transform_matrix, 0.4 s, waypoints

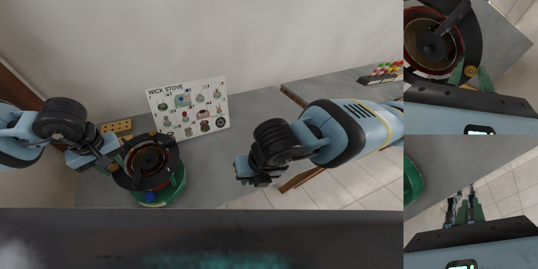R 295 -141 203, 2 1 -100, 6 -100 -1, 12. L 327 280 222, -1 1 -100, -62 78 1, 35. Base. Camera 135 1 619, 64 0 -77, 1 -100 0
right matrix: 0.998 0.060 0.016 0.295 0.060 -0.998 0.008 -0.141 0.017 -0.007 -1.000 0.203; gripper: 0.012
left matrix: -0.782 -0.624 -0.005 0.327 -0.624 0.782 0.006 0.280 0.000 0.008 -1.000 0.222; gripper: 0.035
base: 0.000 0.000 0.000

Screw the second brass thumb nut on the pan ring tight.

right matrix: 0.998 0.058 0.012 0.295 0.058 -0.998 0.014 -0.141 0.013 -0.013 -1.000 0.202
left matrix: -0.004 -1.000 -0.004 0.327 -1.000 0.004 0.006 0.280 -0.006 0.004 -1.000 0.222
